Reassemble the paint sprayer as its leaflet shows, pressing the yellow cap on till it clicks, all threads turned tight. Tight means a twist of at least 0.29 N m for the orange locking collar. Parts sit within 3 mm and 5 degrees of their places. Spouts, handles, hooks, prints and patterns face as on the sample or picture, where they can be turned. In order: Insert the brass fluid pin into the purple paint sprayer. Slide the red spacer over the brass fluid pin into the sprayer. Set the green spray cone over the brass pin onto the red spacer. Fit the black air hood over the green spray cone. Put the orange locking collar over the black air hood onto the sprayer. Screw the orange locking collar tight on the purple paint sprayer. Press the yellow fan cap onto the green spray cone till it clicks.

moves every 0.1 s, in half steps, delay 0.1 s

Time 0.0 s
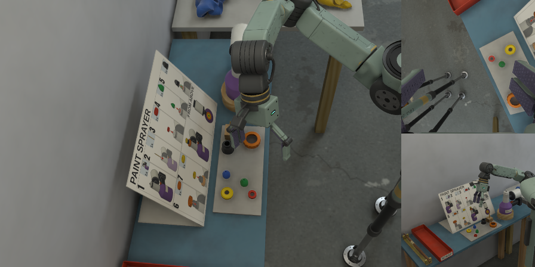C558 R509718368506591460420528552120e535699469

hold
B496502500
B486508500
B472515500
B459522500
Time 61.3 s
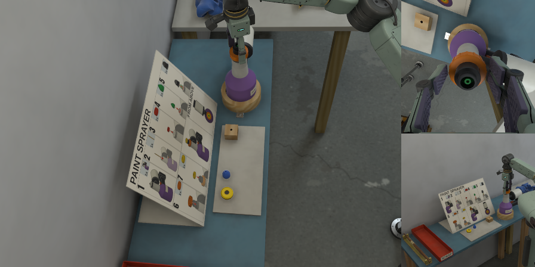C558 R499727458500600500468500595063e584695454

R500500500500386500500
R498500500500384500500e498502500
R498502500500388500500e500494498
R500500500500386500500
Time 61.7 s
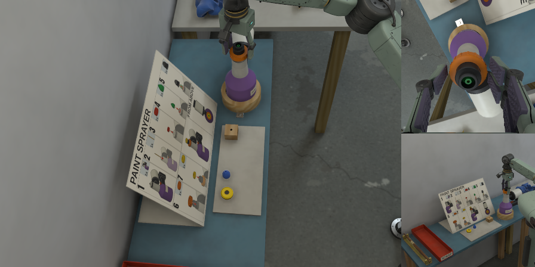C558 R499727458500600500409500541063e584697455

R502500500500388498500
R500500500500386498500
R498500500500388500500e500494498
R500500500500384500500
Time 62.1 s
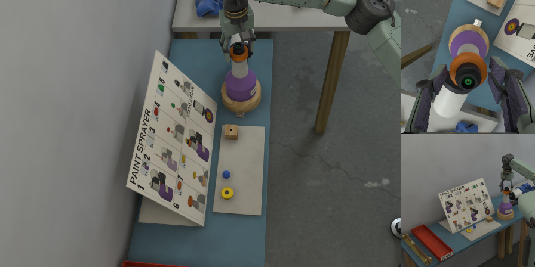C558 R499727458500600500404500473063e583697455

R502500500500386500500e504496500
R500500500498392500500
R500500502500430500500
R500500500500474500500
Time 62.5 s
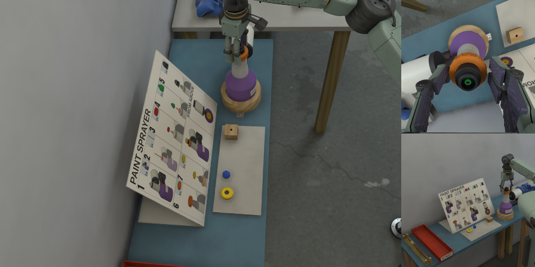C558 R499727458500600500463500407063e584697455

hold
R500500500500500500460
R500500500500500500460
R500500500500500500460
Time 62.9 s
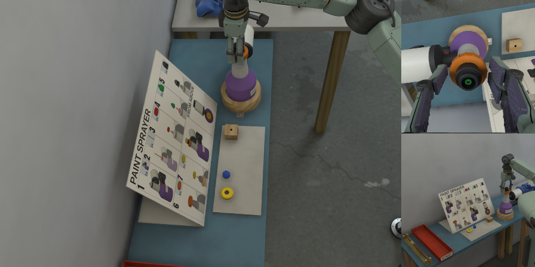C558 R499727458500600500474500403062e584697455

R500500500500500500460
R500500500500500500490
R500500500500500500490
R500500500500500500490
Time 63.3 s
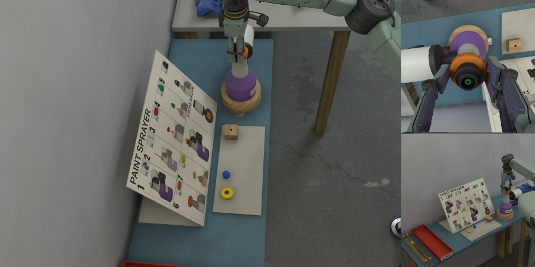C558 R499727458500600500474500403054e584697455

hold
hold
hold
R500506500
R500510500500508500500
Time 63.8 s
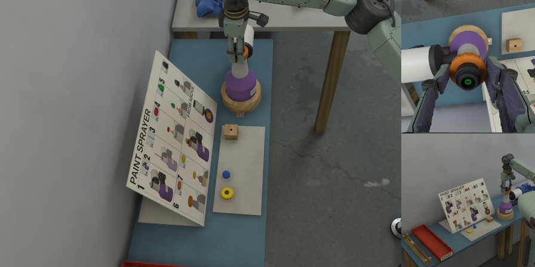C558 R499727458500600500474500403053e583697455

R500510500500546500500
R500510500500588500500
R500510500500610500500
R500510500500614500500
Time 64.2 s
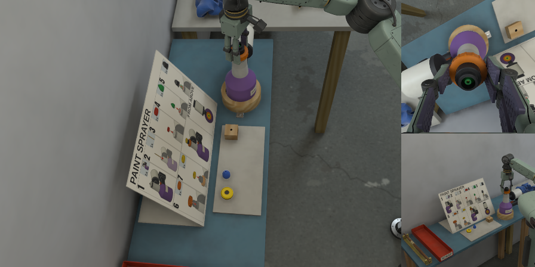C558 R499727458500600500438500422053e584696454

R500510500500614500500
R500510500500614500500
R500510500500616500500
R500510500500616500500
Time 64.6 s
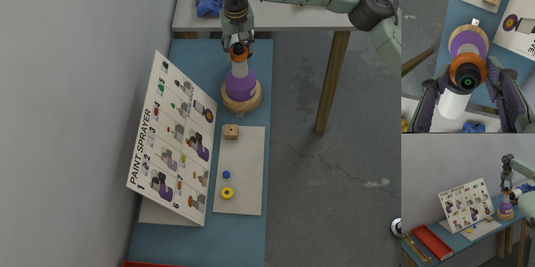C558 R499727458500600500400500491053e585694454

R500510500500616500500
R500510500500614500500
R500510500500614500500
R500510502500618500500
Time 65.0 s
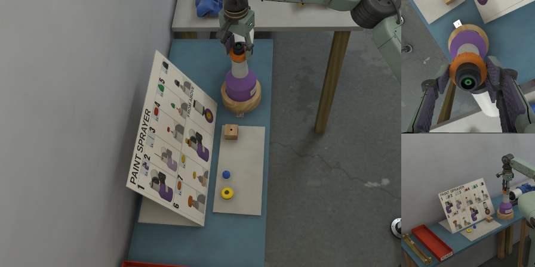C558 R499728458500600500419500558053e585691453

R500510500500614498500
R500510500500614498500
R500510500500616500500
R500510502500618500500e504490498
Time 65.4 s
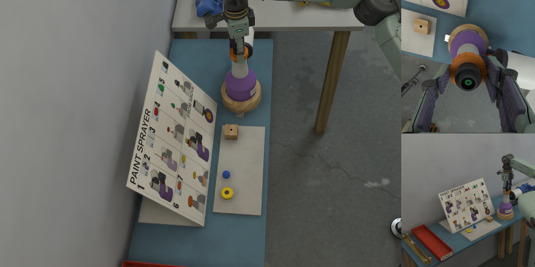C558 R499728458500600500497500600053e586688452

R500510502500614498500e500502502
R500510500500616498500
R500510500500616498500e500500500
R500510500500618498500e500504502
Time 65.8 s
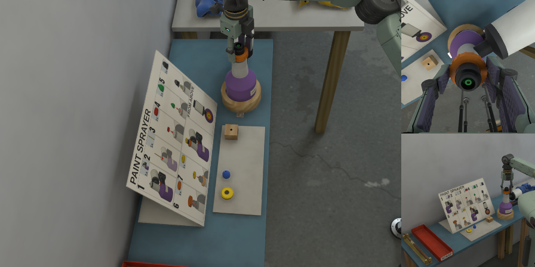C558 R499728458500600500571500571053e587686451

R500510500500616498500
R500510500500616498500e500502500
R500510500500618498500e500508502
R500510500500614498500e500502500
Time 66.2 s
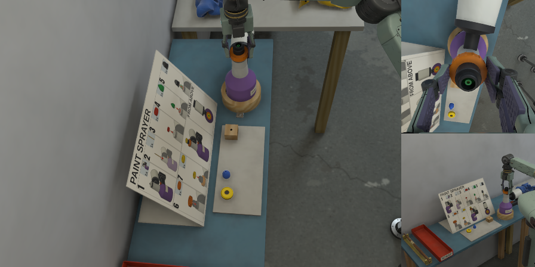C558 R499728458500600500600500496053e587685451

R500510500500614500500e500506504
R500510500500616500500e500506504
R500510500500616498500e500498498
R500510500500608500500
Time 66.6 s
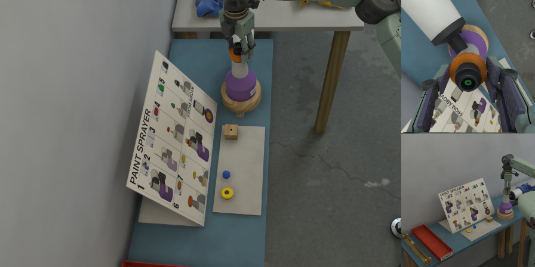C558 R499728458500600500573500432053e587686451

R500510500500572500500
hold
hold
hold
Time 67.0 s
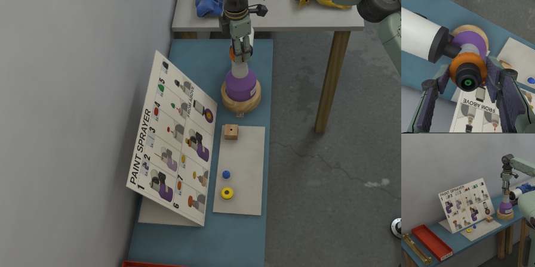C558 R499728458500600500530500405053e587684450

R500504500500500498510
R500500500500494498500
R500498500500456500500
R500498500500414500500
R500500502500392500500
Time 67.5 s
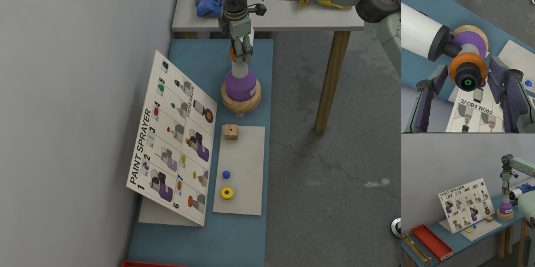C558 R499728458500600500542500409063e587685450

R500500502500388500500
R500500500498384500500
R500500500498386500500
R500502500500386500500
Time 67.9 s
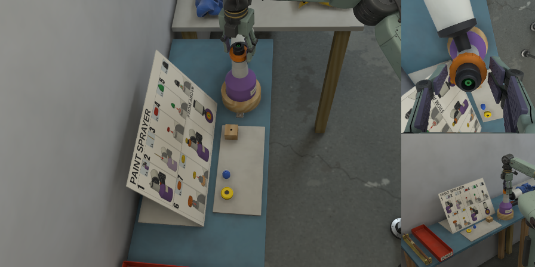C558 R499728458500600500594500466063e586688452

R500500500500384500500
R500500500500386500500
R500500500500388500500
R500500500500386500500
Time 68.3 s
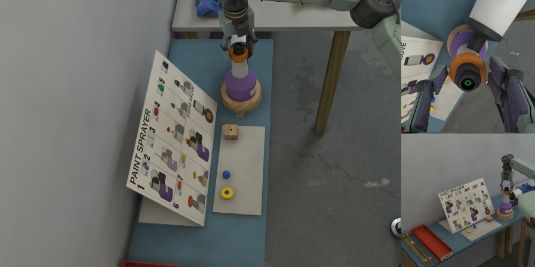C558 R499728458500600500593500536063e585691453

R500500498500384500500
R500502500500386500500
R500500500500386500500
R500500500500386500500
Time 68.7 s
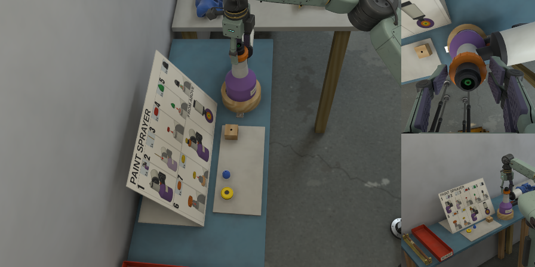C558 R499728458500600500537500593063e585694454

R500500498500386500500
R500500500500384498500
R500500500500386498500
R498502500498386500500e500496498
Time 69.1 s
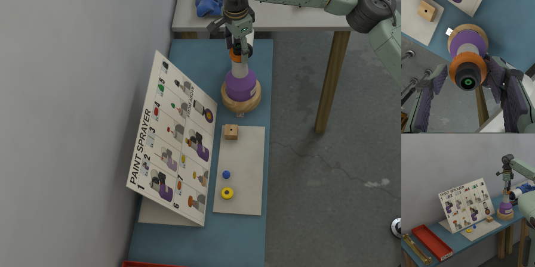C558 R499728458500600500449500586063e584697455

R500502500498388500500
R500498500500386500500
R500500500500386500500
R500500500500388500500
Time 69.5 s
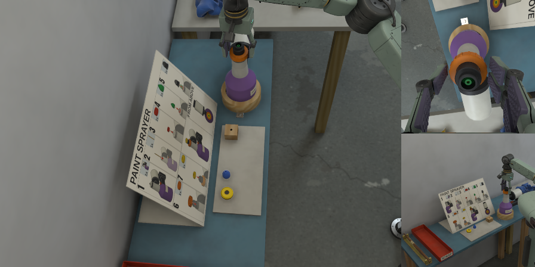C558 R499728458500600500402500520063e584697455

R500500500500388500500e504490498
R500500500500384500500
R500500500500384500500
R500502500500384500500
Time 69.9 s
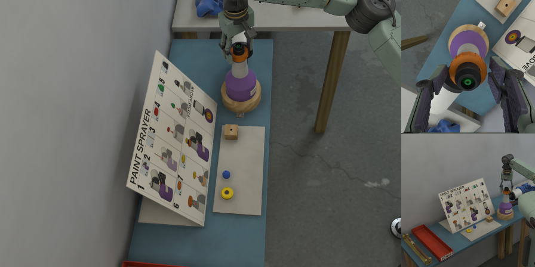C558 R499728458500600500412500452063e584696455

R500500500500392500500
R500500500500430500500
R500500500500472500500
R500500500
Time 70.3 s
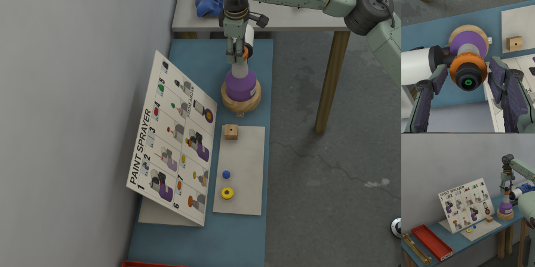C558 R499728458500600500474500404063e583698455

R500500500500500500460
R500500500500500500460
R500500500500500500460
R500500500500500500460
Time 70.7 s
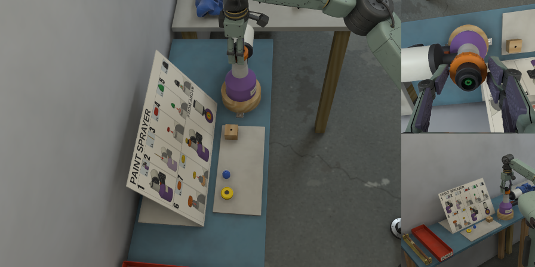C558 R499728458500600500476500403056e583698455

R500500500500502500490
R500500500500502500490
R500500500500500500490
hold
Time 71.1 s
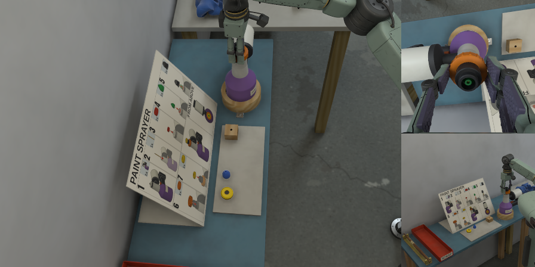C558 R499728458500600500475500403053e583698455

hold
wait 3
R500504500
R500508500500508500500
R500510500500546498500
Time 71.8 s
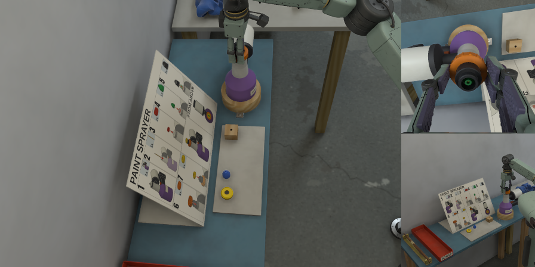C558 R499728458500600500475500403053e583699455

R500510500500586498500
R500510500500610500500
R500510500500616500500
R500510500500616500500
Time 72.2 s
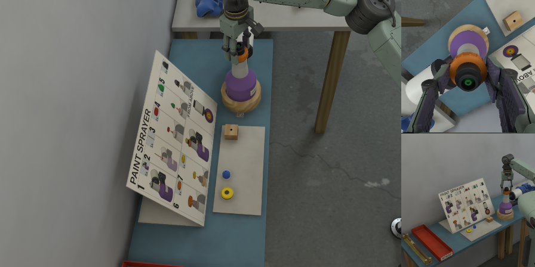C558 R499728458500600500425500434053e584697455

R500510500500618500500
R500510500500614500500
R500510500500616500500
R500510500500616500500
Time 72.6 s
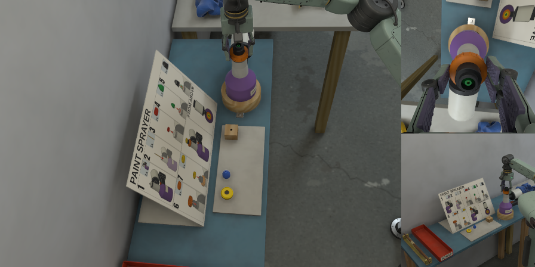C558 R499728458500600500400500509053e585695454

R500510500500618500500
R500510500500618500500
R500510502500614500500
R500510502500614500500
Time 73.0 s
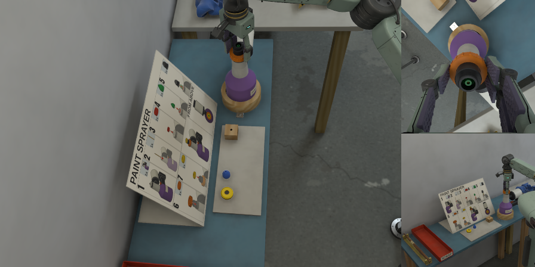C558 R499728458500600500439500580053e585692453

R500510502500616500500
R500510502500618500500
R500510502500618500500
R500510502500616498500e506476490
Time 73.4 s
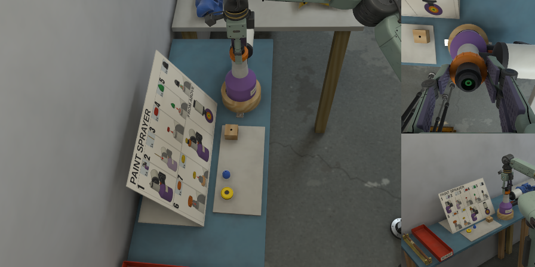C558 R499728458500600500516500599053e586689452

R500510502500616498500e502488496
R500510502502616500500e502502502
R500510502500618498500
R500510502500618498500e498506502
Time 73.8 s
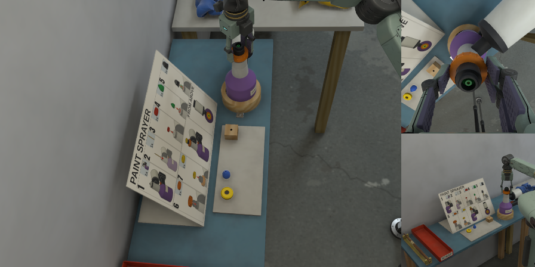C558 R499728458500600500583500556053e587686451

R500510502500616500500e500504504
R500510502500614500500e502498500
R500510502500614498500e500504502
R500510502500616498500e500506504
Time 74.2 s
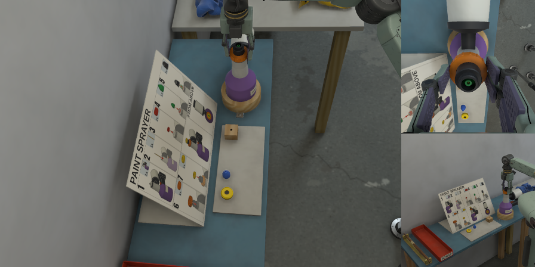C558 R499728458500600500597500477053e587686451

R500510502500616500500e502496500
R500510502500616498500e504488492
R500510500500608498500e504486492
R500510500500570500500
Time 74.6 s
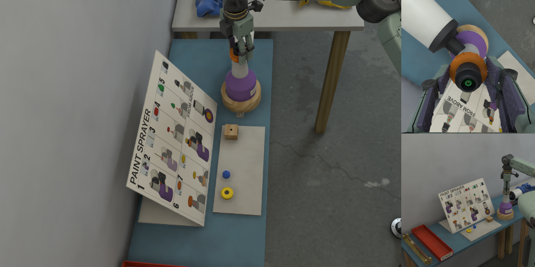C558 R499728458500600500550500414053e587685450

R500510500500530500500
hold
hold
R500504500500500498510
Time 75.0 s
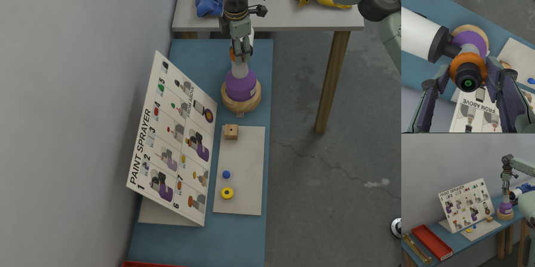C558 R499728458500600500531500405053e587683450

R500500500500492498500
R500498500500454500500
R502496502500412502500
R500500502500390500500
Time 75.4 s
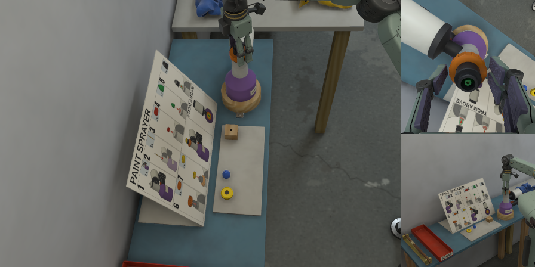C558 R499728458500600500550500413063e587684450

R500500500500384500500
R498500498500384500500
R500500500500386500500
R500500500500384498500
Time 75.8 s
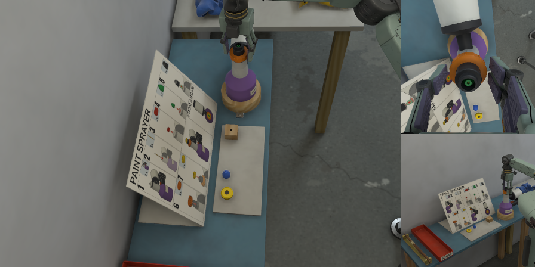C558 R499728458500600500598500478063e587687452

R500502500500384498500
R500500500498382500500
R500502500498382500500
R500500500500384500500
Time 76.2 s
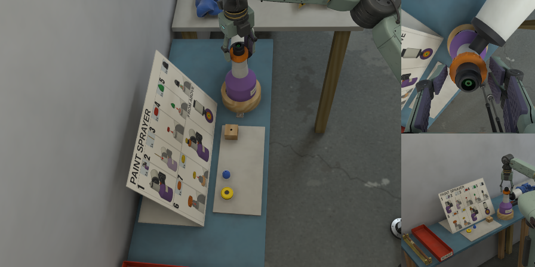C558 R499728458500600500582500558063e585691453

R500500500500386500500
R500500500500384500500
R500502500500384500500
R500500498500384500500
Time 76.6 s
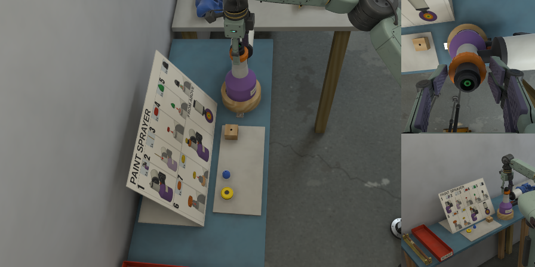C558 R499728458500600500513500599063e585694454

R500500500500382500500
R500500500500384500500
R500500500500386500500
R500500500500386498500e498502498
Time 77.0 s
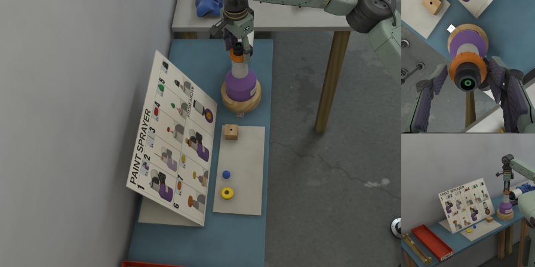C558 R499728458500600500435500576063e584696455

R500500500500384498500e500494496
R500500500500382500500
R500500500498382500500
R500500500498386500500
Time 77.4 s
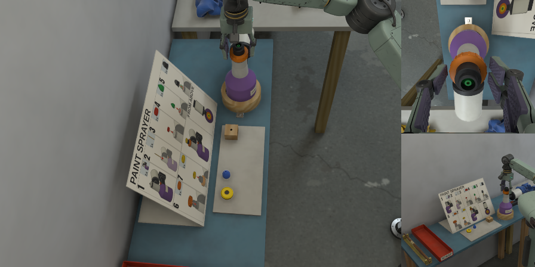C558 R499728458500600500400500503063e584697455

R498500500500386500500e502498500
R500500500500386500500e504486498
R500500500500392500500
R500502500500432500500
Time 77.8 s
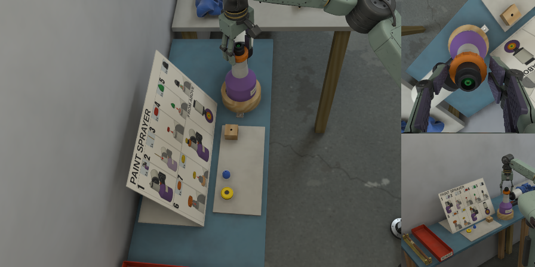C558 R499728458500600500423500436063e584696455

R500502500500472500500
hold
R500498500500500500460
R500500500500502500460
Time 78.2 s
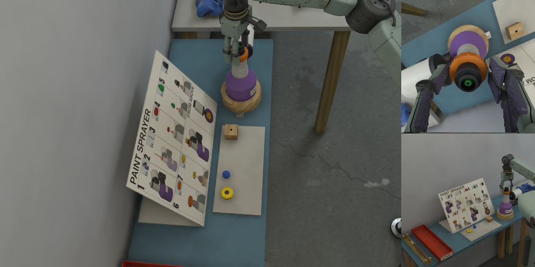C558 R499728458500600500447500415063e584697455

R500500500500502500460
R500500500500500500460
R500500500500500500460
R500500500500500500490
